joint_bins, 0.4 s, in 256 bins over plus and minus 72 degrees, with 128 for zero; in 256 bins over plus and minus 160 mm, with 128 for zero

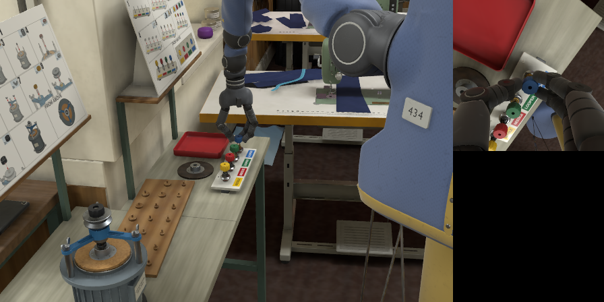R joints 12 122 -115 105 9 16 -74, -109 -904 82, -1 0 -100, -90 44 1, 16, tips 0 -20 175, 15 16 177, -15 21 177. Torso joints 746. Base. Camera 1062 538 936, -55 -71 -44, -78 63 -4

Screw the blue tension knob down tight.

145 133 125 127 113 129 200 2 128 128 128 128 128 128 128 128 128 127 128 128 128
